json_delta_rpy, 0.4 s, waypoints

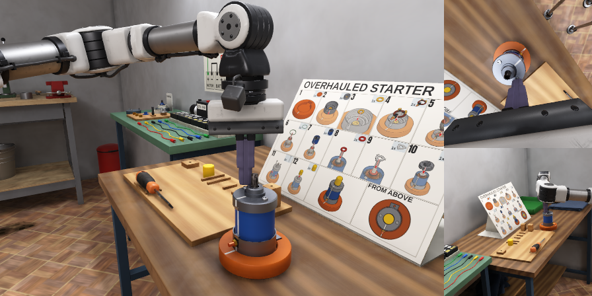R 622 -294 129, 0 -1 -100, -63 77 -1, 0. Camera 241 -568 298, 74 63 -25, 64 -77 -2

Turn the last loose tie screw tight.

{"arm": {"position": {"x": -5.1, "y": 1.6, "z": 0.5}, "rotation": {"roll": 0.3, "pitch": 0.4, "yaw": 47.0}}}
